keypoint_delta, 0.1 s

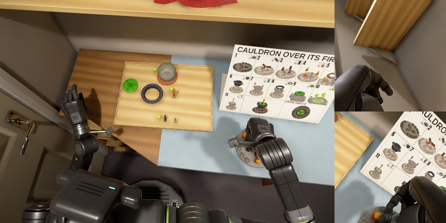R 261 792 223, -1 100 0, 18 0 98, 12, tips 15 28 124, 15 65 126, 6 45 64, -10 43 57, -22 41 52. L -387 774 405, -25 24 94, 9 97 -23, 22, tips 15 -21 124, 15 -72 125, 7 -43 74, -10 -40 66, -22 -39 60. Base. Camera 927, -4 93 37, 100 4 0

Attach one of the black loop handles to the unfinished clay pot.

R515504494505500513501500489t501508498i501492498m500500500r500500500l501499501 L500499500500504499499496501t500499500i500500500m500500500r500500499l501500499 B500500500
